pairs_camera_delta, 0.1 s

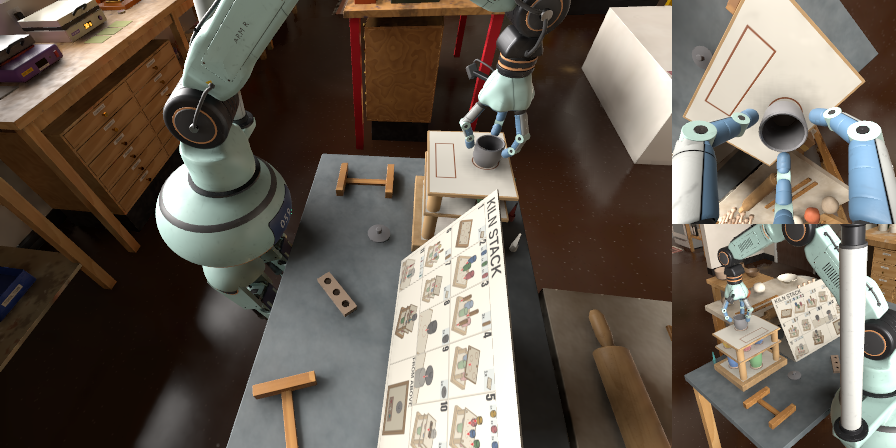R 323 -173 714, 8 65 76, 100 -5 -6, 66, tips 0 -41 146, 35 20 147, -35 20 146. Base. Camera 705, -9 -64 -76

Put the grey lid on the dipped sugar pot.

position x=-17 y=-14 z=-20 rotation rx=+0.0 ry=-0.1 rz=+0.1 grip=-24 thumb thumb_x=+0 thumb_y=+13 thumb_z=+0 index index_x=-11 index_y=-6 index_z=+0 middle middle_x=+10 middle_y=-6 middle_z=+0
